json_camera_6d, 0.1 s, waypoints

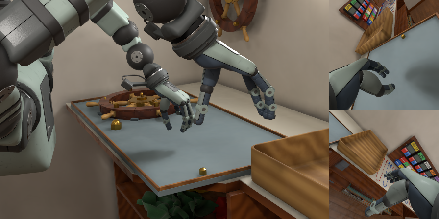R 98 7 685, 7 96 28, 98 -12 18, 81, tips 13 -10 103, 18 89 104, 3 90 105, -11 90 102. L 30 43 1202, 6 96 28, -90 -6 42, 27, tips 13 -20 104, 20 -59 106, 6 -59 106, -9 -34 55. Base. Camera 438, -7 -96 -27
{"right": {"position": [0.098, 0.007, 0.685], "rotation": [-0.202, -0.258, 0.945, 0.977, -0.118, 0.176], "gripper": 0.081, "thumb": [0.013, -0.010, 0.103], "index": [0.018, 0.089, 0.104], "middle": [0.003, 0.090, 0.105], "ring": [-0.011, 0.090, 0.102]}, "left": {"position": [0.030, 0.043, 1.202], "rotation": [-0.425, 0.276, -0.862, -0.903, -0.065, 0.425], "gripper": 0.027, "thumb": [0.013, -0.020, 0.104], "index": [0.020, -0.059, 0.106], "middle": [0.006, -0.059, 0.106], "ring": [-0.009, -0.034, 0.055]}, "base": [0.000, 0.000, 0.000]}

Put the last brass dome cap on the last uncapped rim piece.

{"right": {"position": [0.098, 0.006, 0.686], "rotation": [-0.202, -0.258, 0.945, 0.977, -0.118, 0.176], "gripper": 0.081, "thumb": [0.013, -0.010, 0.103], "index": [0.018, 0.089, 0.104], "middle": [0.003, 0.090, 0.105], "ring": [-0.011, 0.090, 0.102]}, "left": {"position": [0.043, 0.051, 1.169], "rotation": [-0.465, 0.273, -0.842, -0.883, -0.078, 0.462], "gripper": 0.027, "thumb": [0.013, -0.019, 0.104], "index": [0.021, -0.059, 0.105], "middle": [0.006, -0.059, 0.106], "ring": [-0.009, -0.034, 0.055]}, "base": [0.000, 0.000, 0.000]}
